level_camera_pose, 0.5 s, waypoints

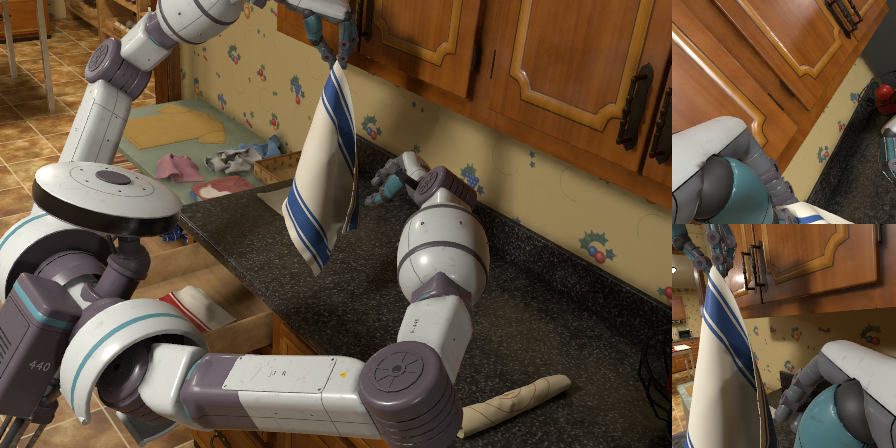R 126 693 1434, -55 68 48, 33 -34 88, 30, tips 21 33 153, 30 83 155, 6 83 155. L 34 474 1596, 28 95 14, -96 28 1, 0, tips 20 -48 154, 30 -64 155, 6 -58 153. Base. Camera 1957, 3 47 88, 100 -6 0
R531673608445568548533466588030t500500500i500500500m500500500 L508619649528595514404528501000t500500500i500500500m500500500 B500500500

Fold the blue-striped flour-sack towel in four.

R533686609435548558554475581030 L508617649529595514404529503000t505465484i498526488m501509495
